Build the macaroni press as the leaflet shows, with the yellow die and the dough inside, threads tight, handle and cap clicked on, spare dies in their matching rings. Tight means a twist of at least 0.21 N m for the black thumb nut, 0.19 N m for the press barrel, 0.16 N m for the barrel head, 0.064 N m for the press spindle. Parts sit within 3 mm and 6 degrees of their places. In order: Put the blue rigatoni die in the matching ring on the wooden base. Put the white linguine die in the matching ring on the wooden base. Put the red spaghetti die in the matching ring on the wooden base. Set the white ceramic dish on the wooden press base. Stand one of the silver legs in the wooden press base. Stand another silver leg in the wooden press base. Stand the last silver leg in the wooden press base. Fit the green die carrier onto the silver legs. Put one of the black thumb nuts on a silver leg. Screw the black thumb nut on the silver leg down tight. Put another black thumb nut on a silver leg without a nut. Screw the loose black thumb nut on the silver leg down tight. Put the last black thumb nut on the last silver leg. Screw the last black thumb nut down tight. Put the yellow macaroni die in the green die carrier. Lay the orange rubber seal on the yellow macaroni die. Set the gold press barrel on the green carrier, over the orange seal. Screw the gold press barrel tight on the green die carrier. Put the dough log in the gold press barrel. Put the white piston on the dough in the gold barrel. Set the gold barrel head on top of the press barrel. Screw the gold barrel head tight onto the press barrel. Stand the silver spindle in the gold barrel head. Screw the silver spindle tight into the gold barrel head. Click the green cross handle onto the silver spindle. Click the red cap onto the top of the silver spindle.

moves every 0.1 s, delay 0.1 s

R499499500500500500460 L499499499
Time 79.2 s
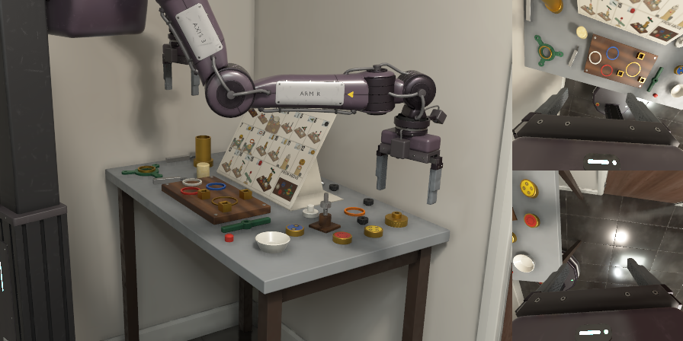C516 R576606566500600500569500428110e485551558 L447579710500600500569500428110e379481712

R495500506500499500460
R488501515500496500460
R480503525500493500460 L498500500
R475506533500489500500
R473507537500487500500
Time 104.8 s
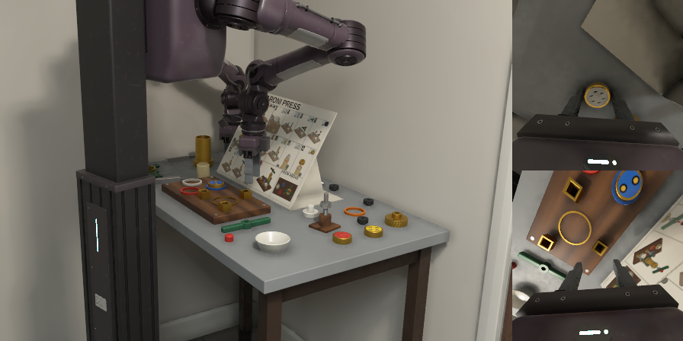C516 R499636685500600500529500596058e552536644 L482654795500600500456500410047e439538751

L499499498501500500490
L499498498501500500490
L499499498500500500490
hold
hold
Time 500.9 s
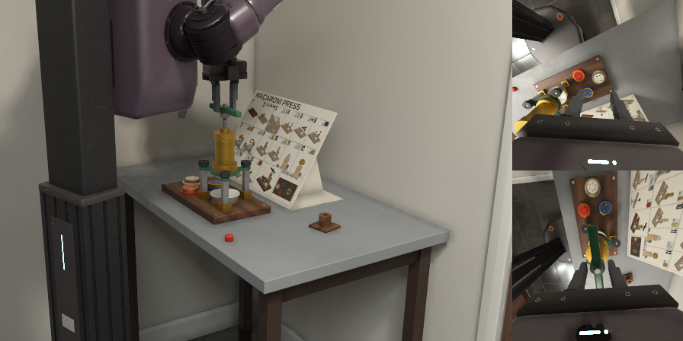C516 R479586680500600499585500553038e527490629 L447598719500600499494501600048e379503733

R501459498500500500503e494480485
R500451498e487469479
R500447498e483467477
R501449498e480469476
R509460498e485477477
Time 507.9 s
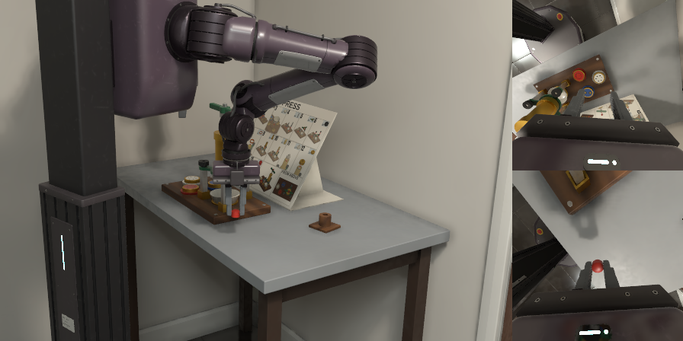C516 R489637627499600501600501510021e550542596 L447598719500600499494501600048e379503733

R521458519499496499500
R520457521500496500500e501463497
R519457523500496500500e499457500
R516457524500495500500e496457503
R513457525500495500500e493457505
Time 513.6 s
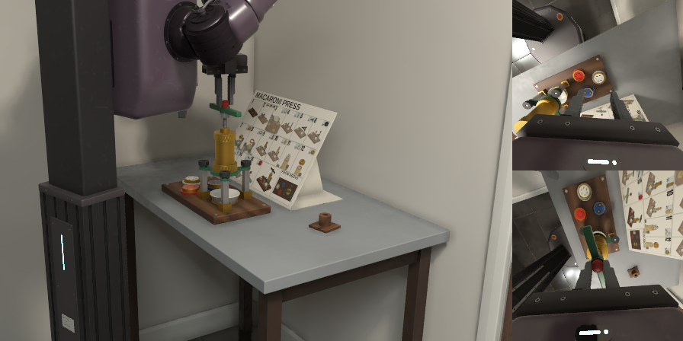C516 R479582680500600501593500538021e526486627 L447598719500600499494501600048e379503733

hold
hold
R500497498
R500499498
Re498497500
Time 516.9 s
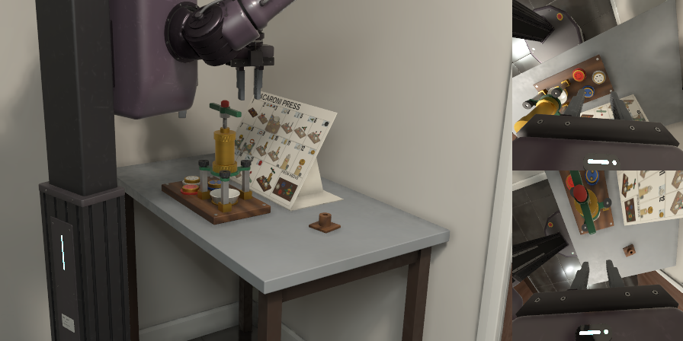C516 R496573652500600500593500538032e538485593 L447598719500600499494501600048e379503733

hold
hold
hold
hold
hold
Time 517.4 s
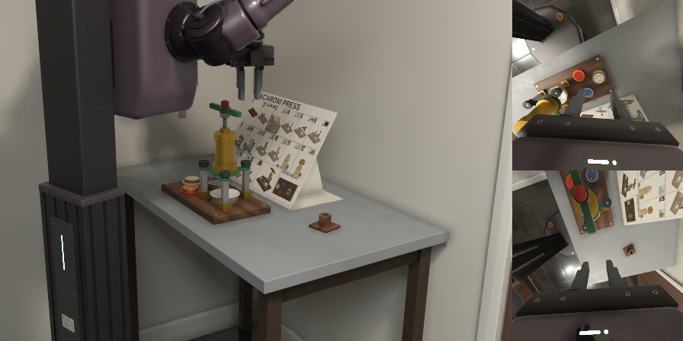C516 R496573652500600500593500538032e538485593 L447598719500600499494501600048e379503733

done
